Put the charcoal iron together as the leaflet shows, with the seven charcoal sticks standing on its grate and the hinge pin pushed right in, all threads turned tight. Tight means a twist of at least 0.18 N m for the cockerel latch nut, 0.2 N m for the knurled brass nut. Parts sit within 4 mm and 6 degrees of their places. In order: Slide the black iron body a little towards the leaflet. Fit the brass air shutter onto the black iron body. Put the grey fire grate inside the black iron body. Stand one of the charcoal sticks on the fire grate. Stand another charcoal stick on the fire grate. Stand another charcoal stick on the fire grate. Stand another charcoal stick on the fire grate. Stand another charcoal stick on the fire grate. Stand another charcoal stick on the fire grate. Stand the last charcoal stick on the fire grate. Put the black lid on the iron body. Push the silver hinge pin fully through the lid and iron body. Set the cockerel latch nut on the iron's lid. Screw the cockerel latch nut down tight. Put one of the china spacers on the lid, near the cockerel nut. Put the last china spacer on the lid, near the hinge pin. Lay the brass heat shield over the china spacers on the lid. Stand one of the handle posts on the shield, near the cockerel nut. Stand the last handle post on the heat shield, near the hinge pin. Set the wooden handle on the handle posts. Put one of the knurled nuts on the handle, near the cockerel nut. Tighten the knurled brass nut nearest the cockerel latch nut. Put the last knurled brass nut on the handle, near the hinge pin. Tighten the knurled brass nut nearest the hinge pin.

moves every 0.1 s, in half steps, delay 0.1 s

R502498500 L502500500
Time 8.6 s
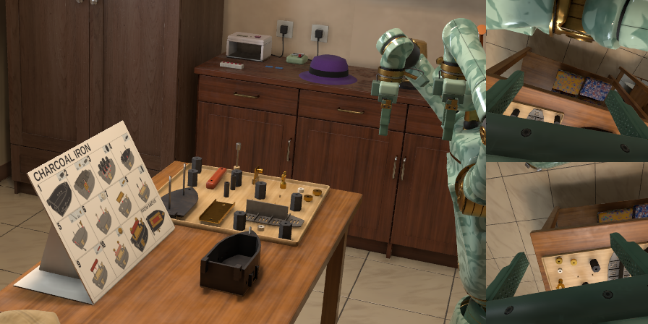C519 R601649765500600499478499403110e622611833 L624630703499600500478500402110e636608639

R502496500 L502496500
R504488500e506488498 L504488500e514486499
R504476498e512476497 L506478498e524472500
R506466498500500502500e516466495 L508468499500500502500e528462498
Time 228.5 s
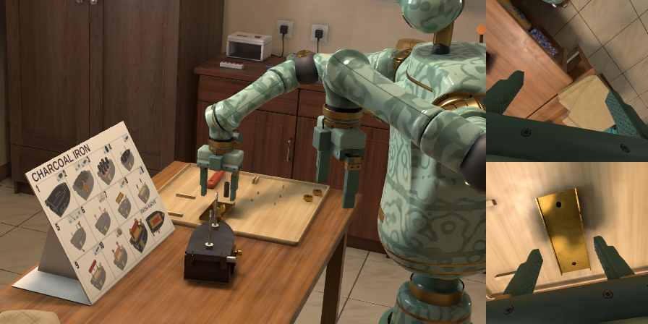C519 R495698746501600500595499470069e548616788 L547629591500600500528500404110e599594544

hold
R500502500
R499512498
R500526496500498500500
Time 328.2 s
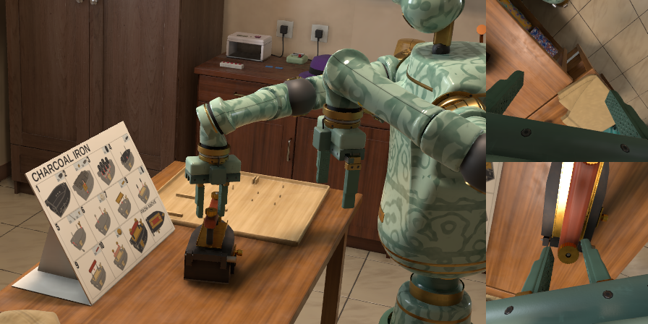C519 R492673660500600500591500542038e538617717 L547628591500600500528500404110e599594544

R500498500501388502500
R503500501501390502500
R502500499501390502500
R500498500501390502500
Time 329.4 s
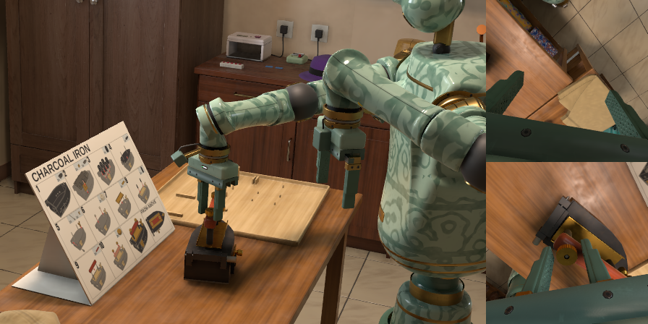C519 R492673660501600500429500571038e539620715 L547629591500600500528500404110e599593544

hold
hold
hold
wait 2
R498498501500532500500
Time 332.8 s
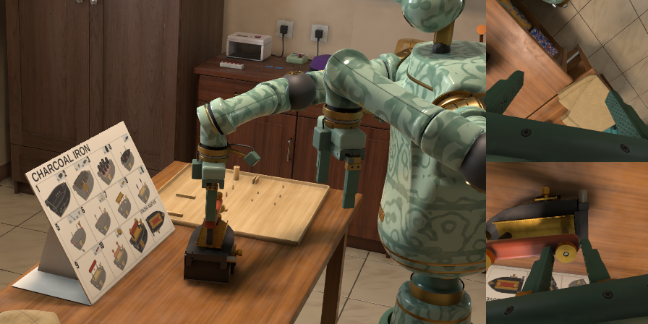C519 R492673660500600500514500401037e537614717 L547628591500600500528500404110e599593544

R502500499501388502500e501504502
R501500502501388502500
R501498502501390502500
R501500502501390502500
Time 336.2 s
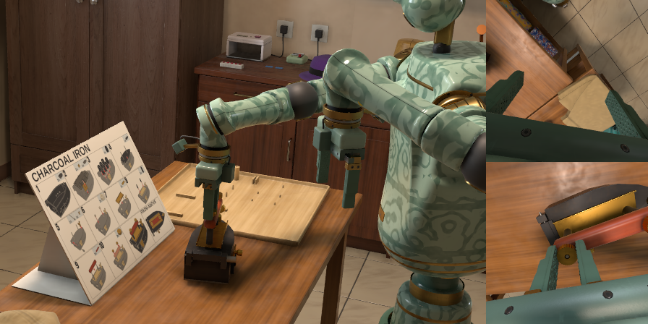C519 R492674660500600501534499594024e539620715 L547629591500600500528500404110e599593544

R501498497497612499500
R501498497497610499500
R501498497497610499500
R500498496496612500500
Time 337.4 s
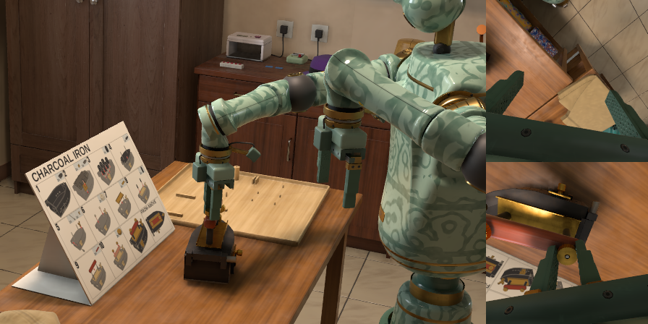C519 R493674660500600501531501405024e537615717 L547628591500600500528500404110e599593544

R495500498498598501500e500486500
R495500498496580502500
R496500500496548502500
R496498500498512501513
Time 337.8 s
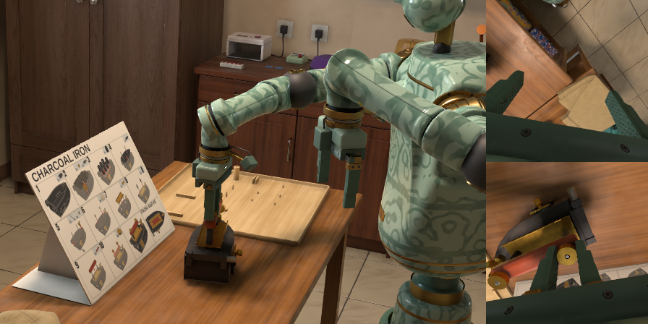C519 R493674660500600501467501406024e537613717 L547628591500600500528500404110e599593544

R496498500498470501500
R497500499498436501500
R500500500499410503500
R502498499499396503500
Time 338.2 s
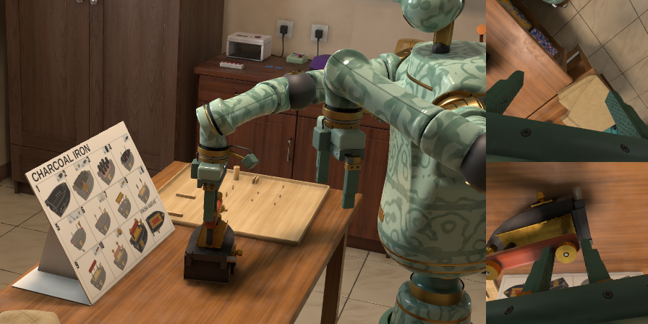C519 R492674660500600500495500400037e537614717 L547629591500600500528500404110e599593544

R502500499501390502500
R500500500503390501500
R500500500501390502500
R503500501501388502500
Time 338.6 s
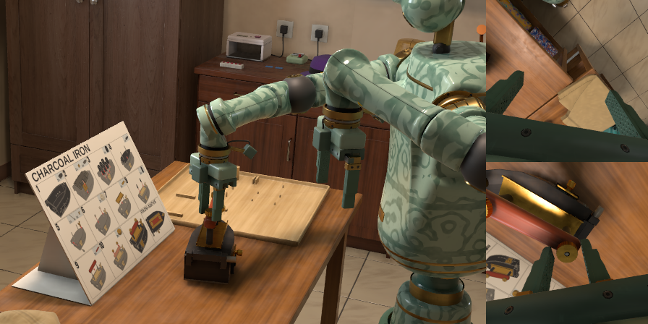C519 R492673660500600500569500427037e538616717 L547629591500600500528500404110e599593544

R501500502501388502500e500502500
R500498500501388502500
R500498500501390502500
R503500501503390501500
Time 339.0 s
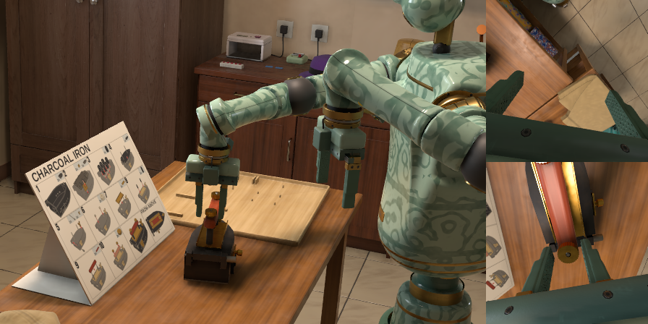C519 R492674660500600499600500502037e538617717 L547629591500600500528500404110e599593544

R501500502501388502500
R502498499501388502500
R500498500501390502500
R500498500501390502500
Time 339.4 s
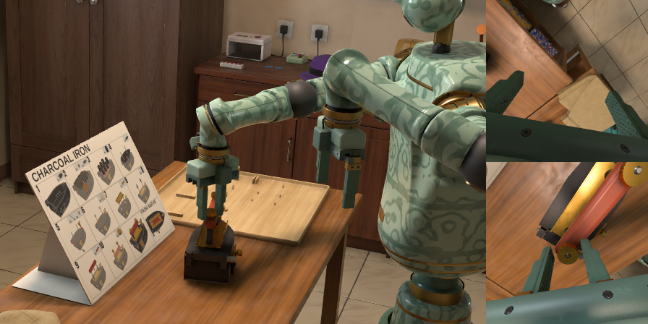C519 R492673660501600500566500575037e538619716 L547629591500600500528500404110e599593544

R500500500501388502500
R502500499501388502500e500500500
R501500502501388502500
R499498503501392502500
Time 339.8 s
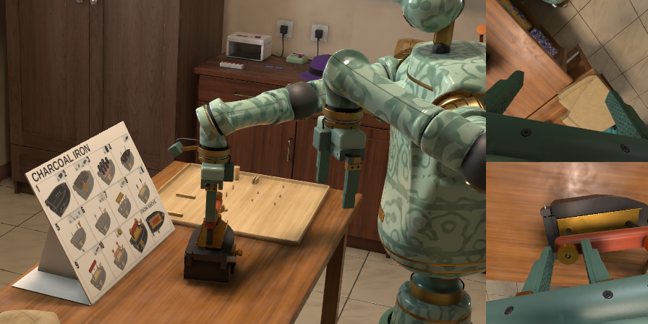C519 R492674660501600500490500599037e539620715 L547629591500600500528500404110e599593544

R500500500501404502500
R502500499501420502500
R502498499500452500500
R500498500
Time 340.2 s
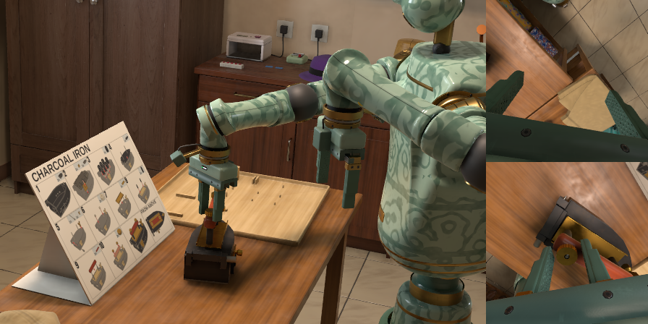C519 R492674660500600500431500572037e539621715 L547629591500600500528500404110e599593544

hold
R501500502500500500475
hold
hold
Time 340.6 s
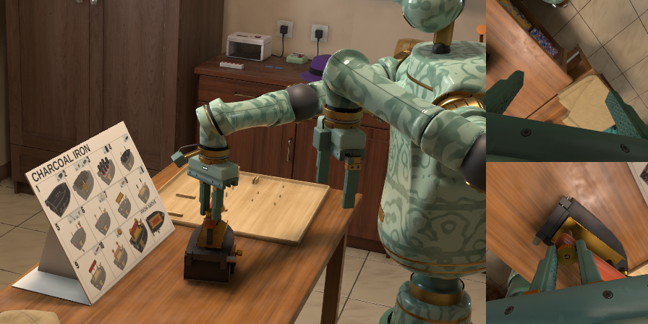C519 R492674660501600500429500570024e539621715 L547629591500600500528500404110e599593544

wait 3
R501498502500534500500
R501498502500568500500
R501498502500590500500
R501498502499604498500
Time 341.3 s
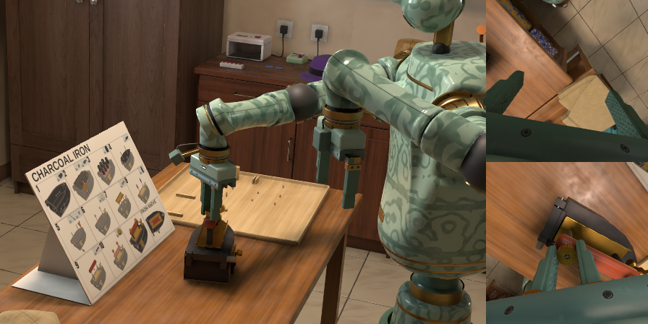C519 R492674660500600500448500585024e539621715 L547629591500600500528500404110e599593544

R501498502499610498500e497490504
R502498499497612499500
R502498499497612499500
R502498499497610499500
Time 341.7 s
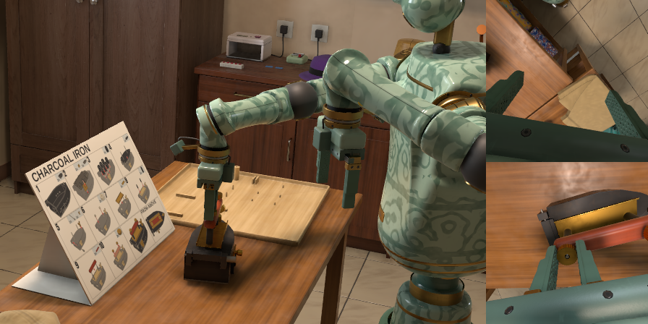C519 R492674660500600501524499597024e539619716 L547628591500600500528500404110e599593544

R501498497497610499500
R501500497497610499500
R501500497497612499500e496490506
R500500496497612499500
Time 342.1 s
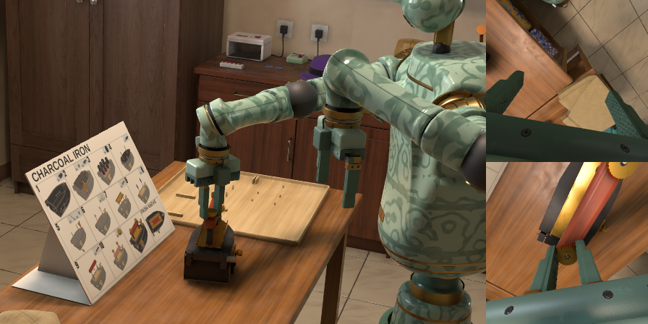C519 R492674660500600501588499548024e538619716 L547628591500600500528500404110e599593544

R498500496497612499500
R498500496498612501500
R498500496498610501500
R496500497497612499500
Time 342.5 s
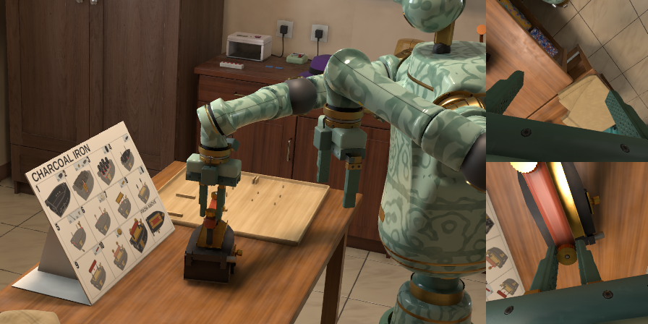C519 R493674660500600500595500468024e538617717 L547628591500600500528500404110e599593544

R496500497497612499500
R496500497498612501500e496486502
R496500497498612501500
R495500498498610501500
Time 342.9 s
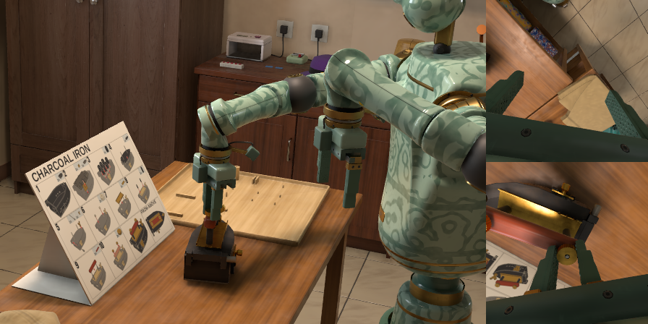C519 R493674660500600501541501409024e537615717 L547628591500600500528500404110e599593544

R495500498498598501500
R495500498498580501500
R496500500498546501500
R496500500498512501513
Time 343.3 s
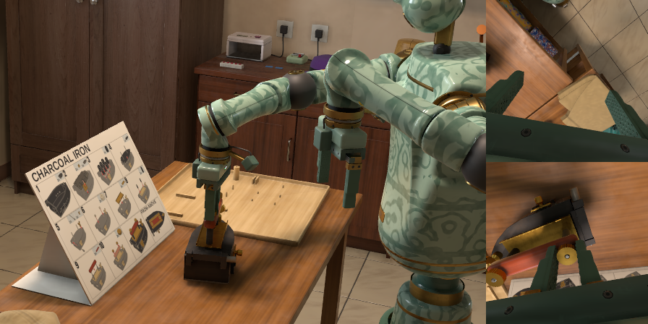C519 R493674660500600501471501404024e537614717 L547628591500600500528500404110e599593544

R496500500498470501500
R497500499498436501500
R500500500499410503500
R501500502501396502500
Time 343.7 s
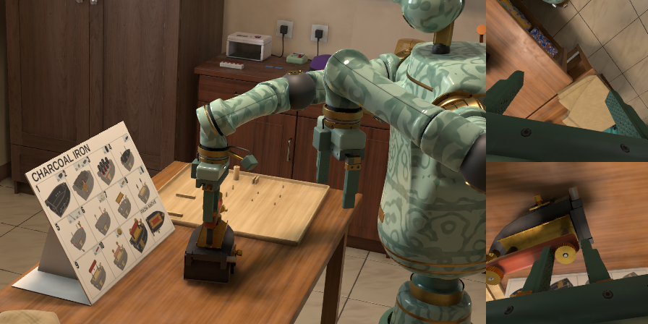C519 R492674660500600500486500401037e537614717 L547629591500600500528500404110e599593544

R501500502501390502500
R500500500501388502500e502502499
R498500501501388502500
R500500500501388502500
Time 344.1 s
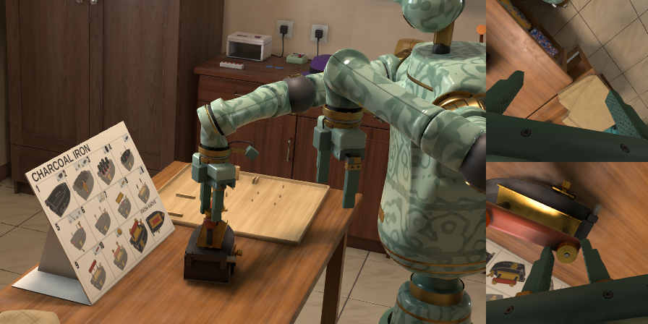C519 R492674660500600500561500421037e537616718 L547628591500600500528500404110e599593544

R502500499503388501500
R500498500503390501500
R502498499501390502500
R502500499501388502500
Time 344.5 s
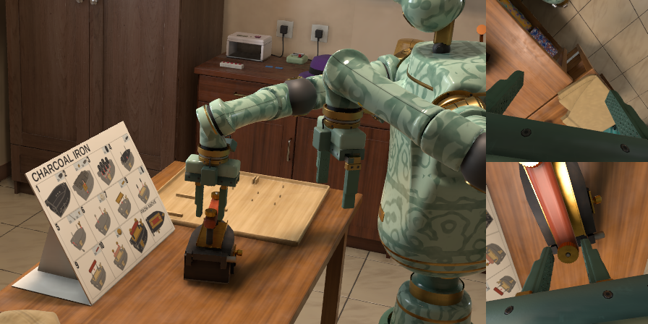C519 R492674660500600500600500492037e538617716 L547629591500600500528500404110e599593544

R501500502501388502500
R501500502501388502500
R495500504502388504500
R498502501501388502500e500500500
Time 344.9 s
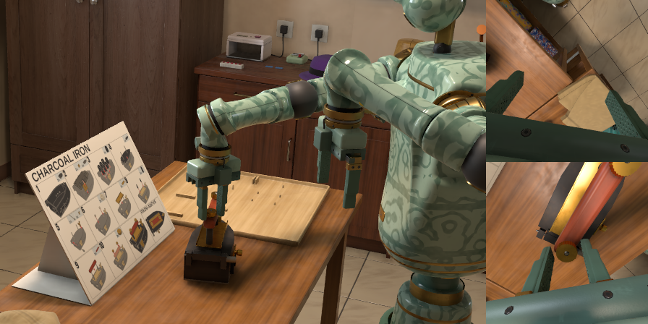C519 R493674660501600500574500568037e539619716 L547628591500600500528500404110e599593544

R500500500501390502500
R498500501501390502500
R498500501501388502500
R501500502501390502500
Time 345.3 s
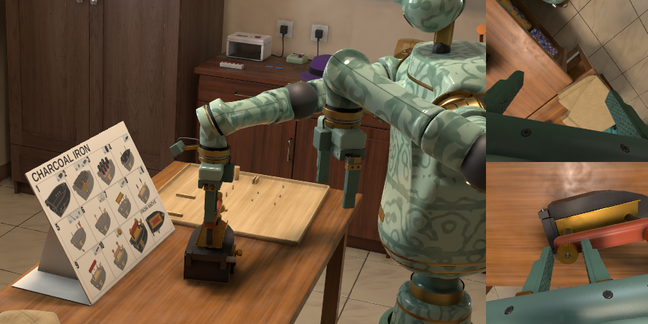C519 R492674660501600500500500600037e539620715 L547629591500600500528500404110e599593544

R501500502501402502500
R500500500500420500500
R499500498500454500500
R500500500500484500500
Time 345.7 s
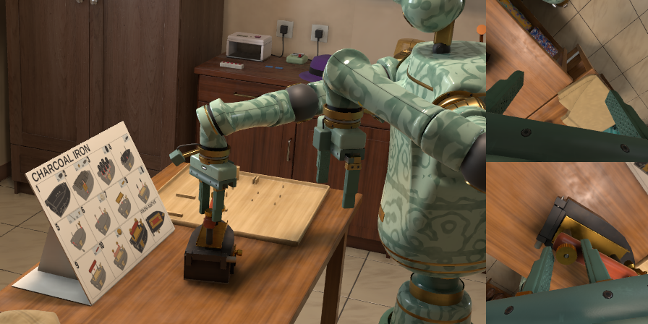C519 R492674660501600501434500576037e539621715 L547628591500600500528500404110e599593544

hold
R500500500500500500475
hold
hold
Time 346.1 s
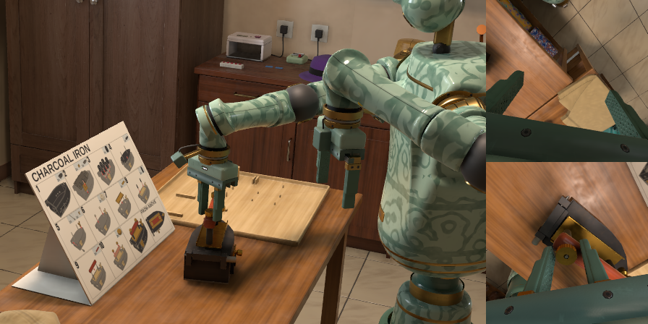C519 R492674660501600500429500570025e539621715 L547629591500600500528500404110e599593544

hold
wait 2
R501500502500532500500
R501500502498566501500
R501500502498592501500
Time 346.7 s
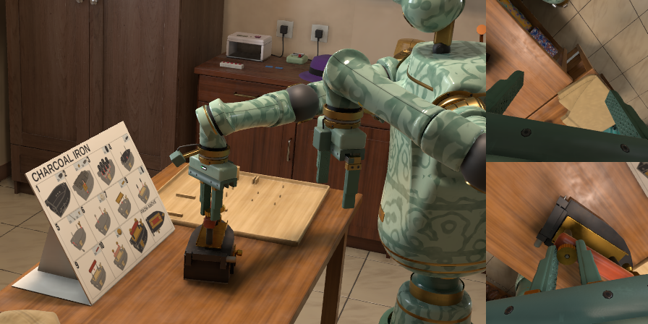C519 R492674660501600500441500581024e539621715 L547629591500600500528500404110e599593544

R501500502499604498500e495490504
R500500500497610499500
R502500499497612499500
R502500499497612499500
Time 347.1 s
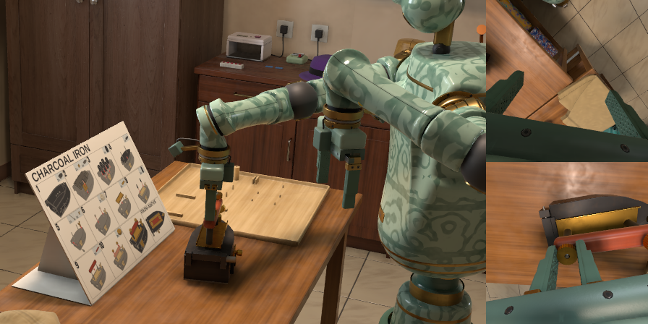C519 R492674660500600501513499599025e539620716 L547629591500600500528500404110e599594544

R502500499497612499500
R501500497497612499500
R501500497496612500500
R501500497496612500500
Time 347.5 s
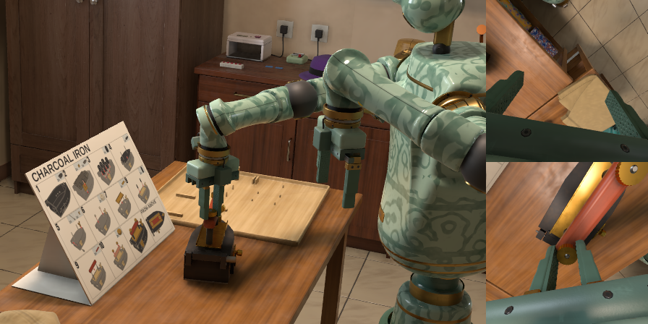C519 R492674660500600501582499557024e538619716 L547628591500600500528500404110e599593544

R501500497496612500500e495492507
R501500497496612500500
R498500496496612500500
R498500496497612499500
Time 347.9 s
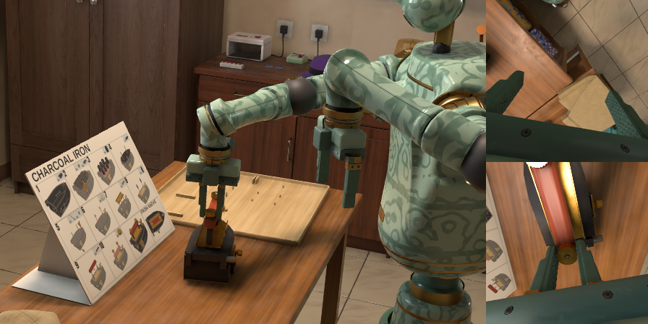C519 R493674660500600500598500478025e538617717 L547628591500600500528500404110e599593544

R498500496498608501500
R498500496498582501500
R496500497498554501500
R496500497498540501500
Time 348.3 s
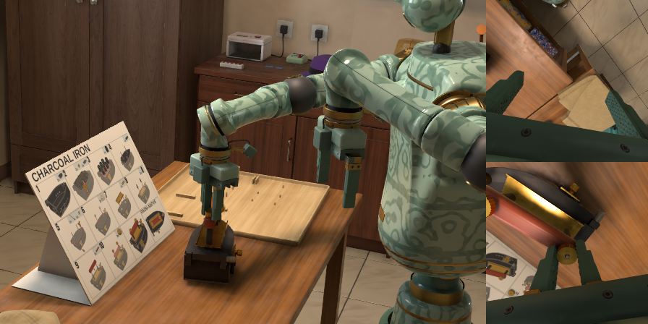C519 R493674660500600501563500422024e538616717 L547628591500600500528500404110e599593544

R496500497498538501500e497492504
R496500497498538501500
R496500497498542501500
R496500497498568501500
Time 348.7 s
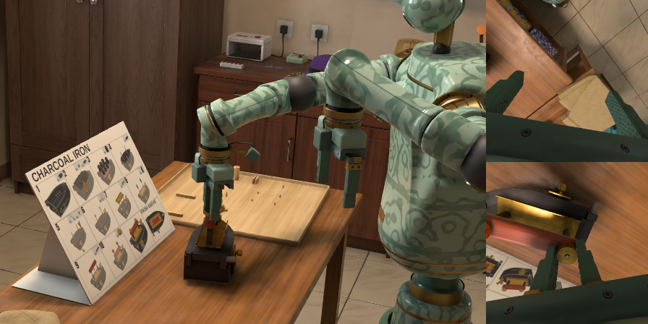C519 R493674660500600501538501408024e537615717 L547628591500600500528500404110e599594544

R496500497496594502500
R497500499496596502500
R497502499498580501500
R497502499498548501500
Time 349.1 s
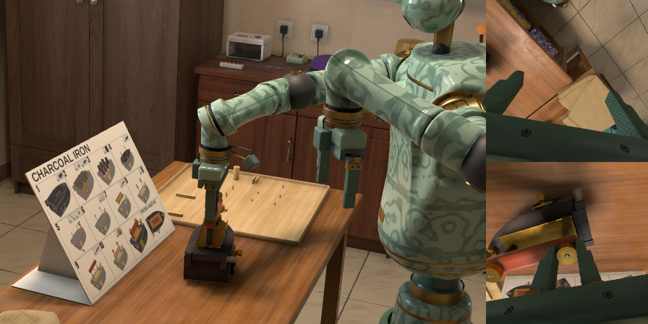C519 R493674660500600501477501403024e537614717 L547628591500600500528500404110e599594544

R497502499498512501513
R497502499498470501500
R498502501498436501500
R497502504499410503500
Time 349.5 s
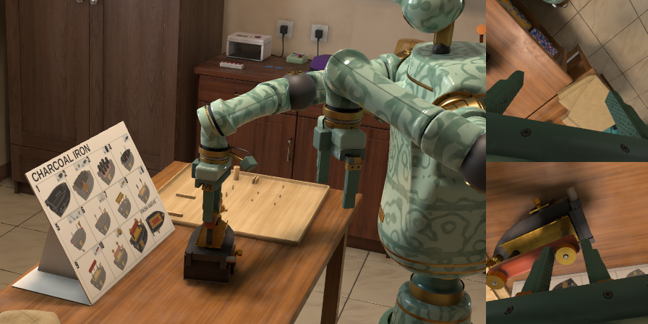C519 R493674659500600500479500402037e537614717 L547629591500600500528500404110e599594544

R496502502501394502500e503502501
R496502502501388502500
R497502499501388502500
R500502500501388502500
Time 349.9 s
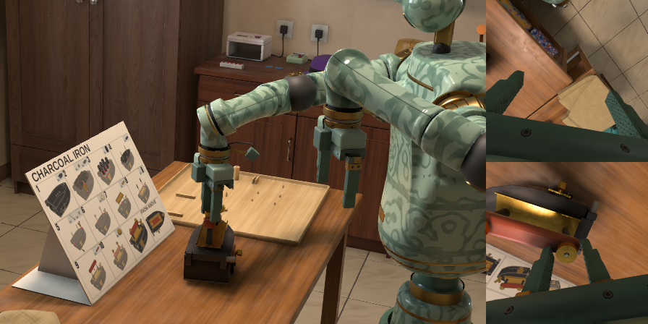C519 R492674660500600500553500415037e537615717 L547628591500600500528500404110e599593544

R498502501501388502500
R500502500501388502500
R499500498501388502500
R500498500501388502500
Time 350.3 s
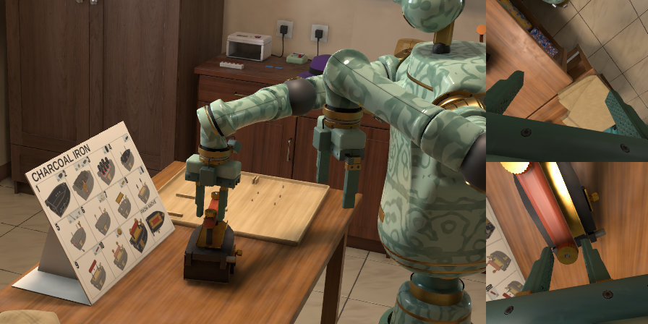C519 R492674660500600500598500481037e538618717 L547629591500600500528500404110e599593544

R502498499501390502500
R500500500501390502500
R500500500501388502500
R498500505504388503500e500498500
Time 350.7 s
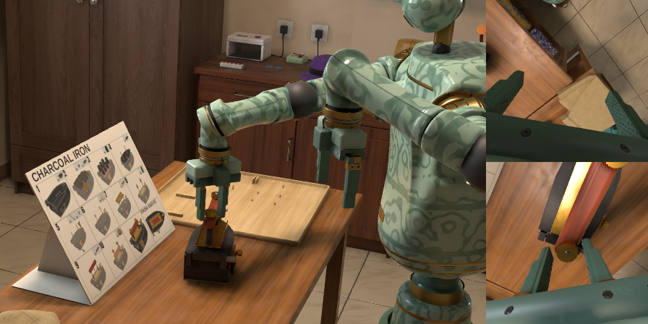C519 R493674659501600499580500559041e538619716 L547628591500600500528500404110e599593544

R493500512504388503500
R495502507501388502500
R498502501501388502500
R499502498501388502500
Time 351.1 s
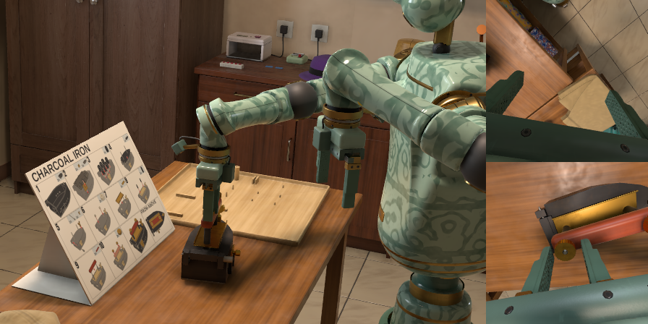C519 R492674660501600500511500599037e539620716 L547628591500600500528500404110e599593544

R500502500501390502500
R497502504501402502500
R496502502501420502500
R497502499500452500500
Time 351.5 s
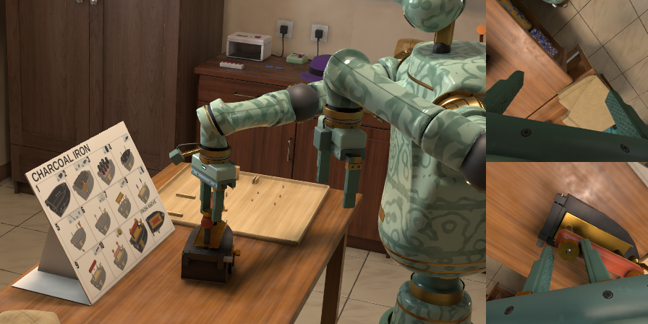C519 R493674660501600501440500580037e539621715 L547628591500600500528500404110e599593544

R499500498498482501475
hold
hold
hold
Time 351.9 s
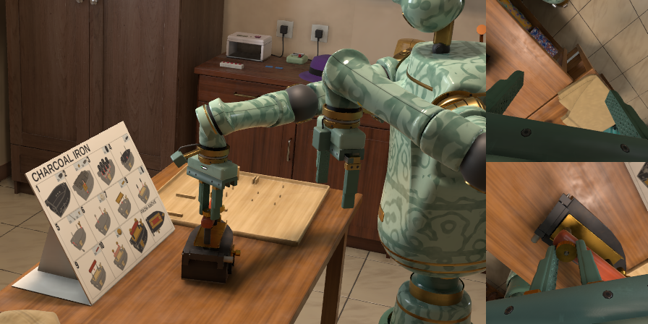C519 R492674660500600501429500570025e539621715 L546629591500600500528500404110e599593544

hold
hold
R505502496499530498500
R505502496499564498500
R505502496497588499500e495494504
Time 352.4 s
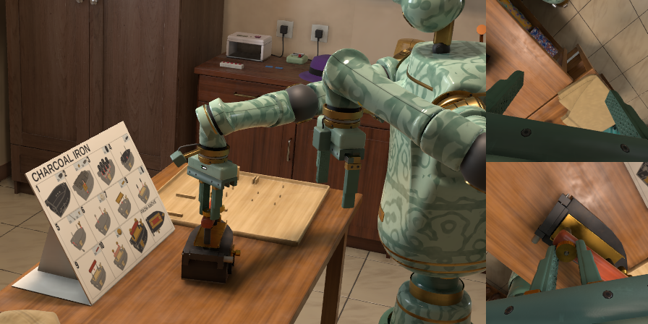C519 R492674660500600501435500576025e539621715 L547628591500600500528500404110e599593544

R505502496497600499500
R503502496496604497500
R503502496496606497500
R504502498497608499500
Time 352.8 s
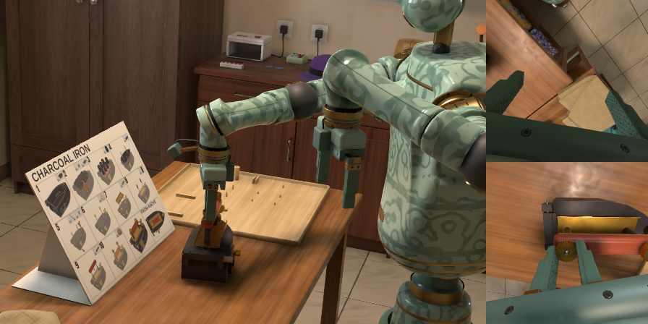C519 R492674660500600501498499600025e539620715 L547629591500600500528500404110e599593544

R504502498497608499500
R504502500497606499500
R504502500496608500500
R504502500496608500500e494494512
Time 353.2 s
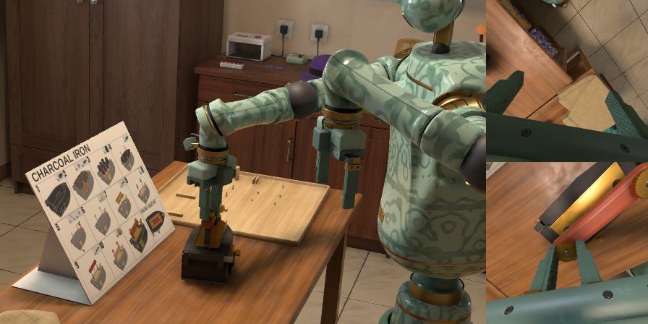C519 R492674660500600501568499573025e539619715 L547629591500600500528500404110e599593544

R505502502496602500500
R505502502497580499500
R506502504497554499500
R506502504497540499500
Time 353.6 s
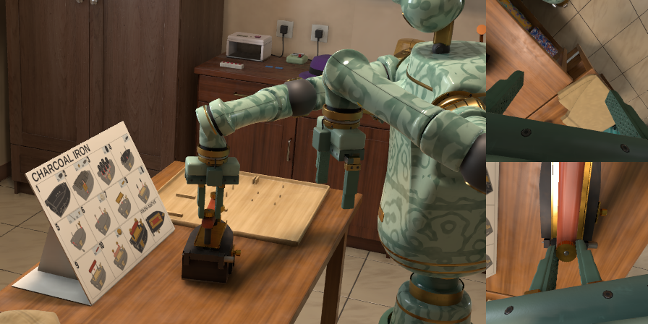C519 R492674659500600500599500512025e538618716 L547629591500600500528500404110e599593544

R506502504499538498500
R506502504499536498500
R506502504499540498500
R506502504499566498500
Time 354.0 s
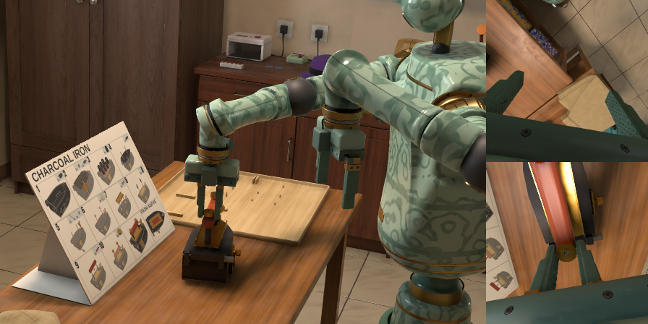C519 R491674659499600499599501485025e538617717 L547629591500600500528500404110e599593544

R506502504498592496500
R508502503498604496500
R508502503498602496500e497490504
R508502503498578496500
